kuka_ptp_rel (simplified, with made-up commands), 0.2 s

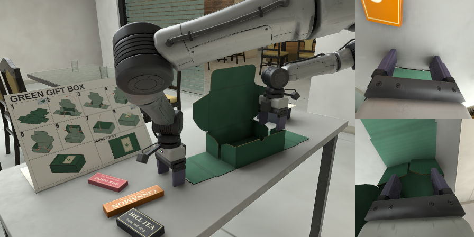R joints 63 21 -91 91 65 -80 -22, 479 -42 85, -2 0 -100, -100 -8 2, 69. L joints 67 57 -110 90 74 -52 -44, 456 391 12, 0 0 -100, 100 9 0, 78. Torso joints 414. Base. Camera -226 707 458, 84 -43 -33, -46 -89 -3

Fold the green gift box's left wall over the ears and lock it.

R: PTP_REL {A1 -0.06, A2 0.08, A3 0.01, A4 0.08, A5 -0.10, A6 0.18, A7 -0.04}
R: GRIP(68.9)
L: PTP_REL {A1 0.00, A2 -0.03, A3 0.08, A4 0.24, A5 -0.19, A6 -0.15, A7 1.04}
L: GRIP(77.6)
